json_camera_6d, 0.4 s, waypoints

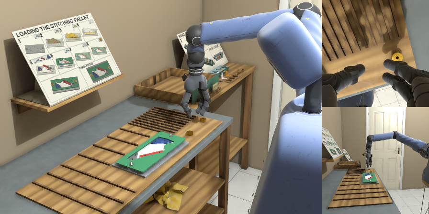R 155 20 1835, 3 92 38, 83 -23 50, 36, tips 0 -33 176, 15 26 178, -15 26 178. Base. Camera 826, -3 -92 -39
{"arm": {"position": [0.155, 0.020, 1.835], "rotation": [-0.552, -0.302, 0.777, 0.833, -0.231, 0.502], "gripper": 0.036, "thumb": [0.000, -0.033, 0.176], "index": [0.015, 0.026, 0.178], "middle": [-0.015, 0.026, 0.178]}, "base": [0.000, 0.000, 0.000]}

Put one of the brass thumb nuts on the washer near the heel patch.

{"arm": {"position": [0.191, 0.017, 1.885], "rotation": [-0.809, -0.205, 0.550, 0.586, -0.334, 0.738], "gripper": 0.031, "thumb": [0.000, -0.029, 0.176], "index": [0.015, 0.027, 0.178], "middle": [-0.015, 0.027, 0.178]}, "base": [0.000, 0.000, 0.000]}
